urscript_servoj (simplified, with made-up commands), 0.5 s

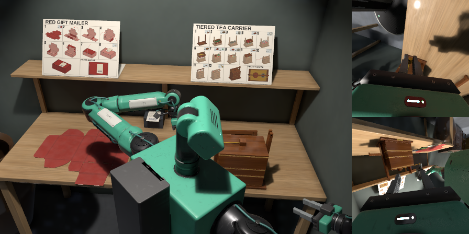R joints 77 84 -90 123 -21 49 -91, 425 -229 987, 0 96 -28, -100 -1 -2, 55. L joints 103 95 -90 137 -65 87 2, 331 348 994, -3 -34 -94, 66 70 -27, 12. Torso joints 568. Base. Camera -415 -506 1868, 54 64 -55, 77 -64 1
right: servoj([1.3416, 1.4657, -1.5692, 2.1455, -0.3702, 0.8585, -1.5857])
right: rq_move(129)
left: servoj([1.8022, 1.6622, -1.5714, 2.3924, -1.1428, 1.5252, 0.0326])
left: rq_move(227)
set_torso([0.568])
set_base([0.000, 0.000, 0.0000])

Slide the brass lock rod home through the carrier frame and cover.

left: servoj([1.7770, 1.4956, -1.5681, 2.3498, -1.1729, 1.4686, 0.1409])
left: rq_move(237)
